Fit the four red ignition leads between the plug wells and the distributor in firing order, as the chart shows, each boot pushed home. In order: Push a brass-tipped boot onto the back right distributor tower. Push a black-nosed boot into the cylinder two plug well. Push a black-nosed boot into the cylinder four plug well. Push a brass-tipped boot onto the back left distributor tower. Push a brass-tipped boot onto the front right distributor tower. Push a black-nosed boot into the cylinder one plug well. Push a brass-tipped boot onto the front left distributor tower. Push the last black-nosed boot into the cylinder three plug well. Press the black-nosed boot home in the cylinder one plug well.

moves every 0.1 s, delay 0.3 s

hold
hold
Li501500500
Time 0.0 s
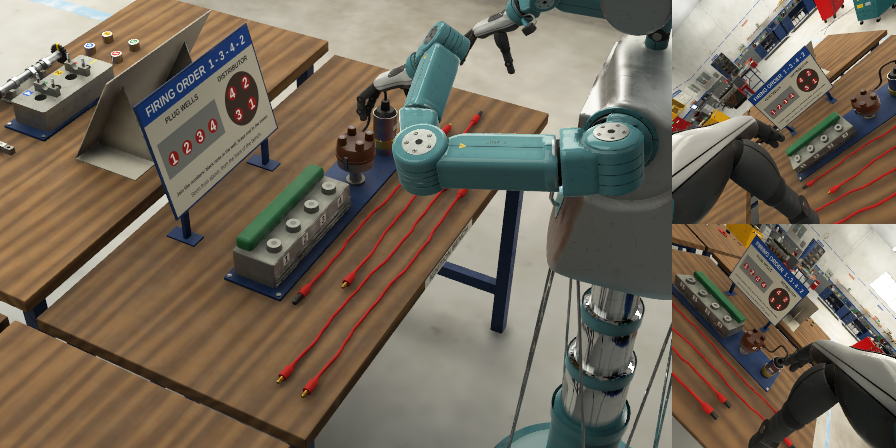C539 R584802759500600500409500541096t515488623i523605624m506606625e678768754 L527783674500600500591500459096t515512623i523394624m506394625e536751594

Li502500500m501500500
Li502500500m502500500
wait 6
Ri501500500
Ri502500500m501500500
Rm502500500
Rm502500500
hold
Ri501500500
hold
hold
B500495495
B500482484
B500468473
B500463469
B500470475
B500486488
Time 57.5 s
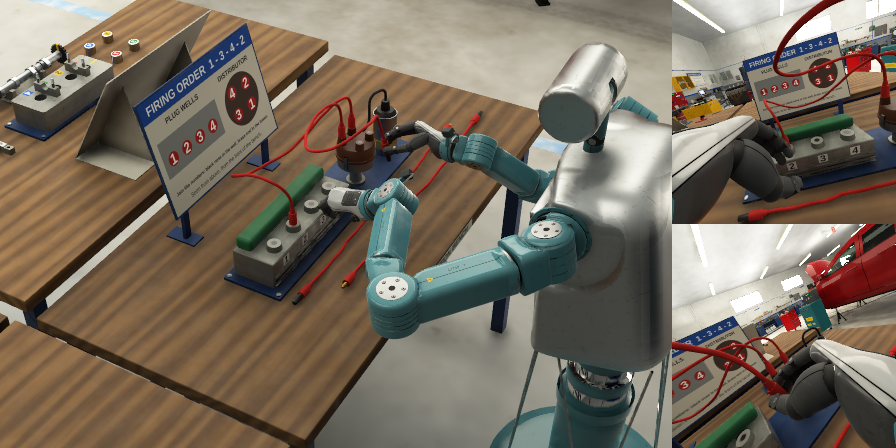C539 R526843735406532494492495600012t515534624i523560626m507560625e631875733 L501849678493589546594521473027t515474624i524432625m507432625e525818578

R462511488499515506500e462476486 L486503461482505509500
R464509501503514510500e467474494 L489504468485503507500
R468507509506511511500e472473499 L491502477489502505500
R473505512507509510500e475474499 L494501485493502503500
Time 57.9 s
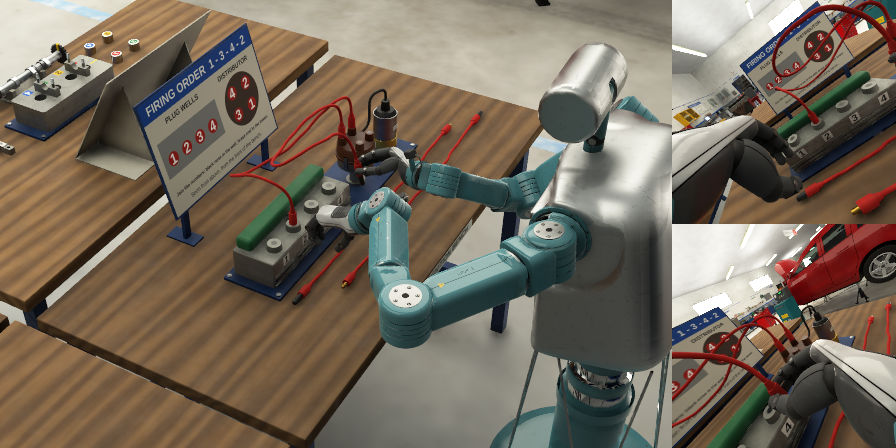C539 R510849723405530512514506599012t515534624i523560626m507560625e611868722 L494851657482597518588524458027t515474624i524432625m507432625e529812566

R480504511505507508500e481479496 L497501493496501501500
R486503508503504505500e487485495
R493501504501502502500e493492497
hold
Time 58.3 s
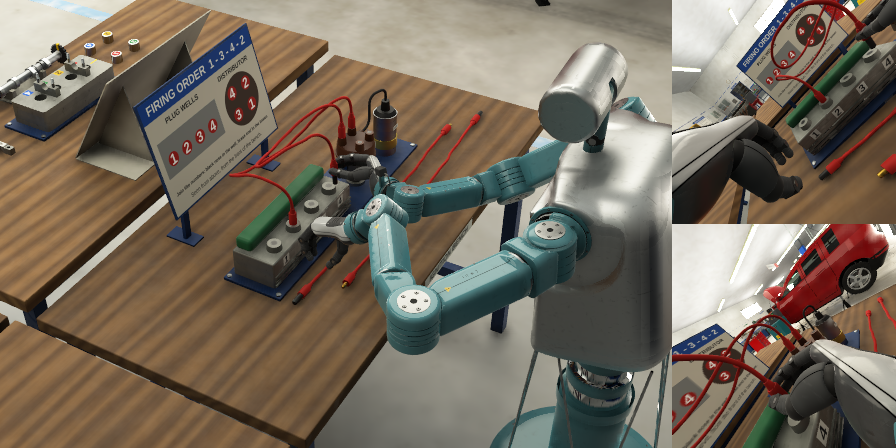C539 R497851727405513530530501595012t515534624i523560626m507560625e598856721 L490852648476597504584523452027t515474624i524432625m507432625e532811561

R500501500500500500500
hold
hold
hold
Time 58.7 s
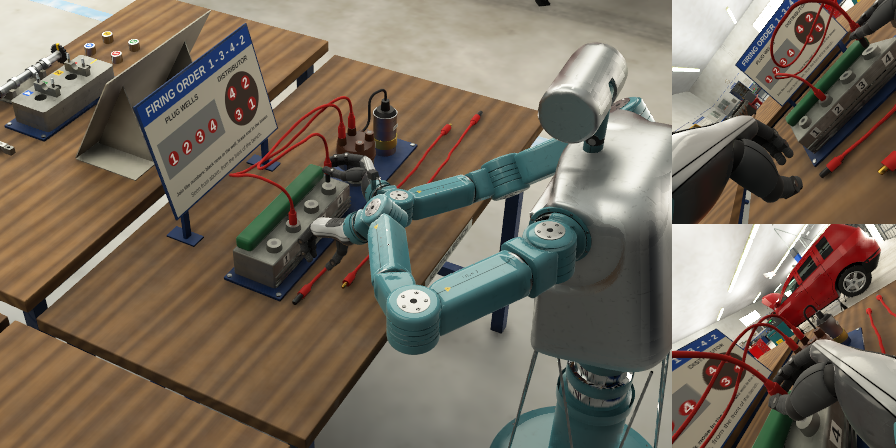C539 R494851729406509533533500594012t515534624i523560626m507560625e595852719 L490852648476597503585522452027t515474624i524432625m507432625e532811561

hold
hold
R501502501498500500500
R501504502497500500500e500499504
R501506501497500500500
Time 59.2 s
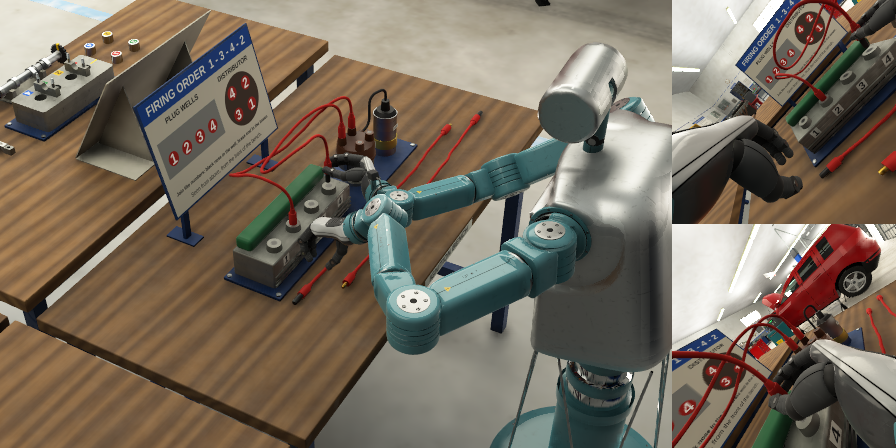C539 R495851729406509533533500594012t515534624i523560626m507560625e595852719 L490852648476597503585522452027t515474624i524432625m507432625e532811561

R500506500
R500507500
R500508500e503506493
R500506500e503506493
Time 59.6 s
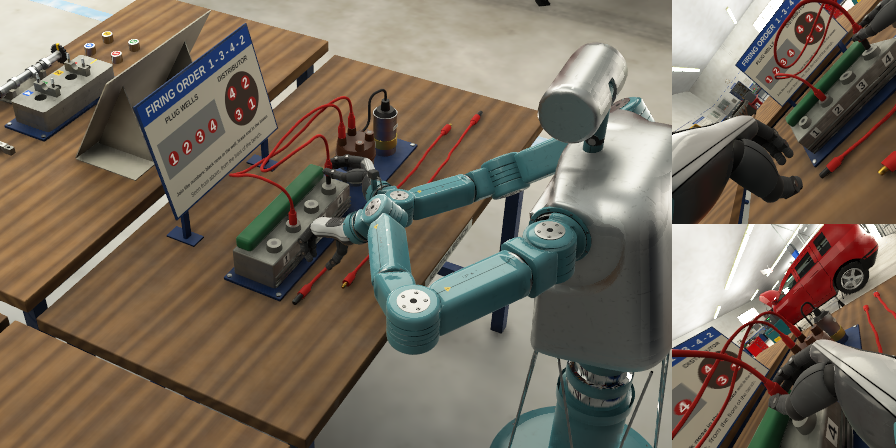C539 R495853729406510533533503594012t515534624i523560626m507560625e595852720 L490852648476597503585522452027t515474624i524432625m507432625e532811561

hold
hold
hold
R500504500501500500500e502504495
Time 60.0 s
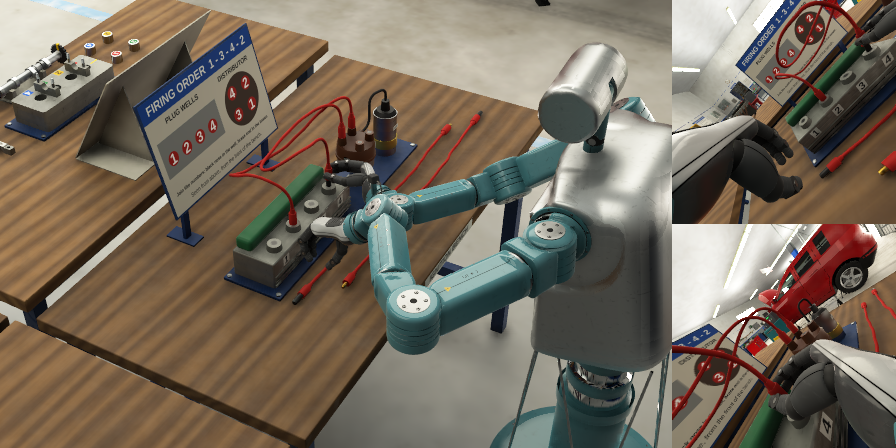C539 R495856729406510533533503594012t515534624i523560626m507560625e596854718 L490852648476597503585522452027t515474624i524432625m507432625e532811561

R500509500502500500500t504530487i498484494m499486493e505508489
R501513500m499485493e506510487
R500515500t503531486e506509486 L500500500
R500514500500500500500e505509484
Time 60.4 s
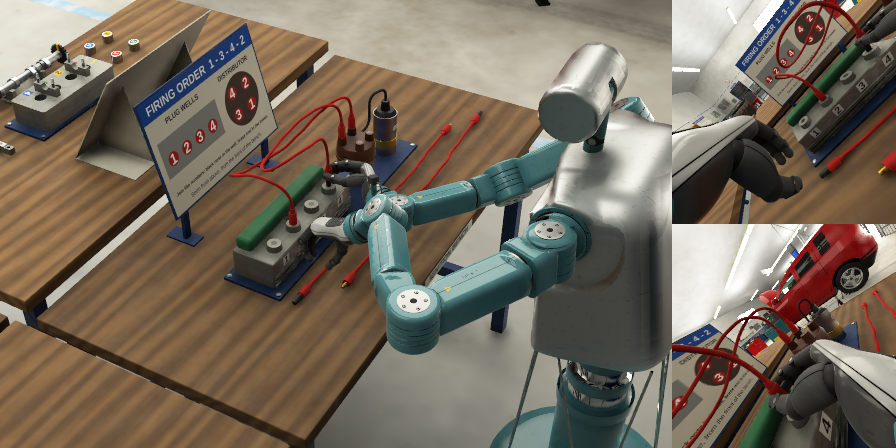C539 R495856729406510533533503594012t515534624i523560626m507560625e596855717 L490852648476597503585522452027t515474624i524432625m507432625e532811561

R500516500e506509482
R500519501e506509479
R500521501e507508477
R501516501e504505484
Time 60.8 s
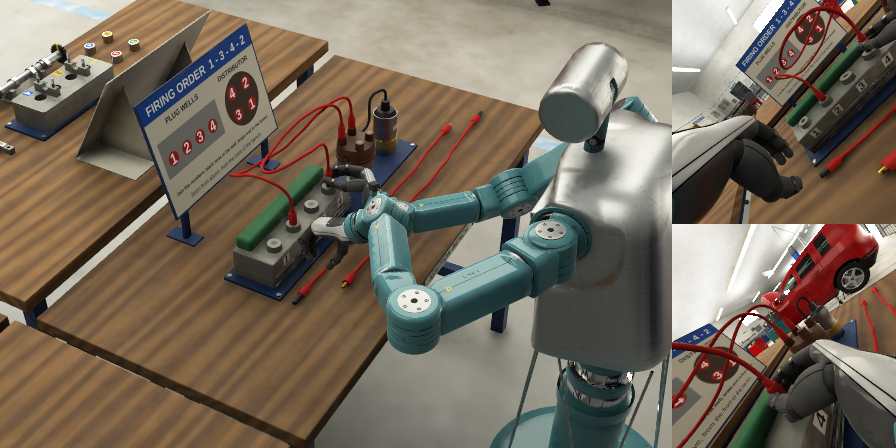C539 R495860729406508533533501594011t517534624i525560626m508560625e598858711 L491852648476597504585522452027t515474624i524432625m507432625e532811561

hold
hold
R500514501
R500512501
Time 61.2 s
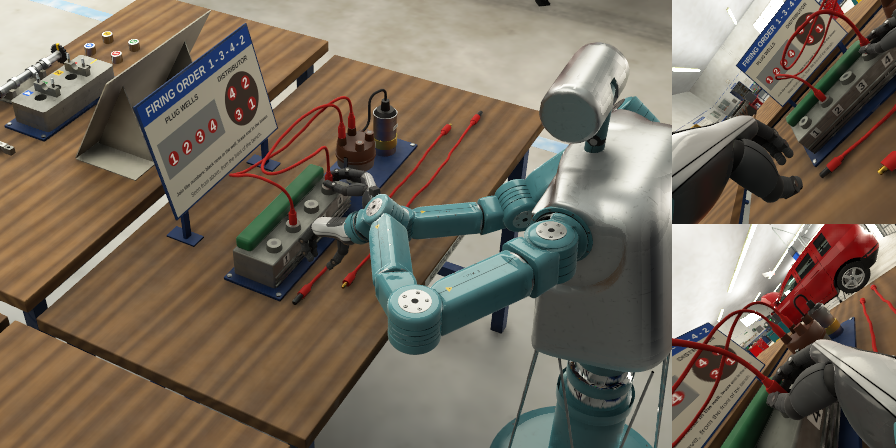C539 R495862729406507533533501595011t518534624i525561626m508561625e600861703 L491851647476597504585523452027t515474624i524432625m507432625e532811561

R500507501
R500502501e500501504
R500498501e499500506
R500496501e499499505
